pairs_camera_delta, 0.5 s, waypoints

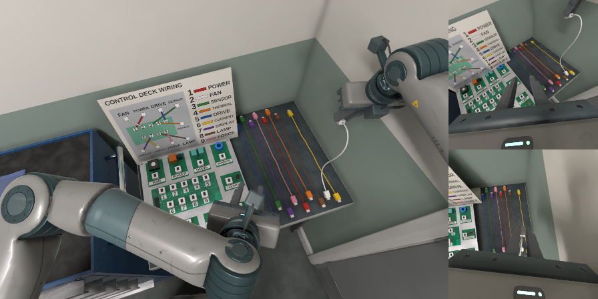R 318 -89 620, 4 16 99, 100 -3 -4, 15. L 64 100 568, 20 -27 94, 97 17 -16, 36. Base. Camera 805, -5 -49 -87

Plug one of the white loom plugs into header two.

R: position x=+10 y=-8 z=-76 rotation rx=-4.5 ry=+4.0 rz=+7.5 grip=-15 | L: position x=+0 y=+0 z=+0 | base forward=+0 left=+0 turn_left=+0.0
